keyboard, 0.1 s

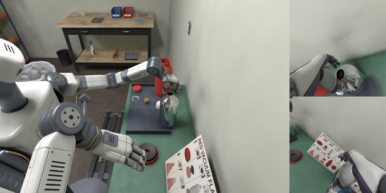R -77 464 254, 0 100 0, 100 0 5, 96, tips 15 -12 123, 21 106 124, 4 106 125, -13 107 122, -28 104 102. L 144 633 769, 0 100 0, -94 0 -33, 58, tips 15 -9 125, 24 -84 126, 6 -80 125, -10 -40 66, -21 -39 59. Base. Camera 1716, -1 65 76, 100 2 0

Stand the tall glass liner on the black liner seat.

L> f4 x7 thumb 0 -1 0 index 0 1 0 middle 0 2 0
